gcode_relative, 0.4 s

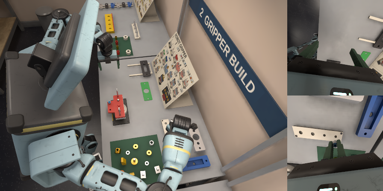R 508 -277 73, 0 0 -100, 11 -99 0, 13. L 358 304 129, 0 0 -100, 97 -25 0, 102. Base. Camera 204 -510 971, 26 51 -82, 91 -41 3

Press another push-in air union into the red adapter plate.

T1 G91 G1 X-42.5 Y56.9 Z34.7 A-0.2 B0.3 C10.9 S0.4
